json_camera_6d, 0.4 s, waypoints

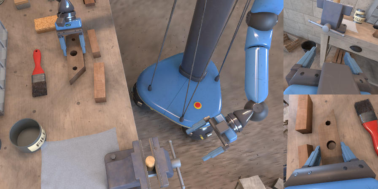R -268 -174 1064, 10 89 44, -98 16 -11, 63. L 189 168 902, -85 52 8, -44 -79 43, 94. Camera 880, 2 -49 -87
{"right": {"position": [-0.268, -0.174, 1.064], "rotation": [0.170, 0.424, -0.890, -0.980, 0.164, -0.109], "gripper": 0.063}, "left": {"position": [0.189, 0.168, 0.902], "rotation": [-0.288, -0.329, -0.899, -0.439, -0.789, 0.429], "gripper": 0.094}}

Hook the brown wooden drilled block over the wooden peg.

{"right": {"position": [-0.269, -0.173, 1.062], "rotation": [0.171, 0.423, -0.890, -0.980, 0.164, -0.110], "gripper": 0.053}, "left": {"position": [0.189, 0.168, 0.902], "rotation": [-0.289, -0.330, -0.899, -0.439, -0.789, 0.431], "gripper": 0.094}}
